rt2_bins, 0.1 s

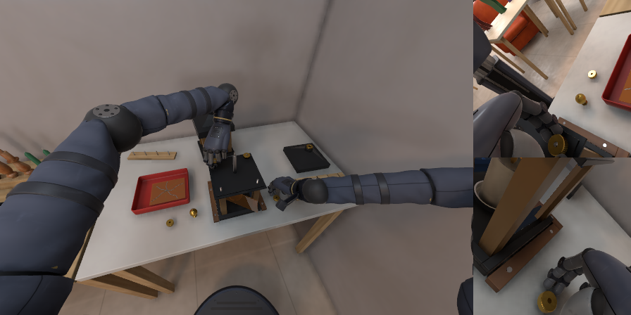R 479 -164 16, 4 -1 -100, 89 46 3, 33, tips 15 22 124, 24 71 125, 6 71 125, -10 40 66, -21 39 59. L 530 77 179, 0 -1 -100, 95 -32 0, 21, tips 15 -28 124, 24 -64 125, 6 -64 125, -10 -41 66, -21 -39 60. Base. Head 0 45. Camera 131 -1 590, 71 0 -70, 0 -100 0

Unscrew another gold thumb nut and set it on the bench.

0 128 128 128 128 128 128 165 128 128 128 128 128 128 128 128 128 128 128 128 128 128 128 128 128 128 128 128 128 249 128 125 127 128 129 128 128 129 128 128 128 128 128 128 128 128 128 128 128 128
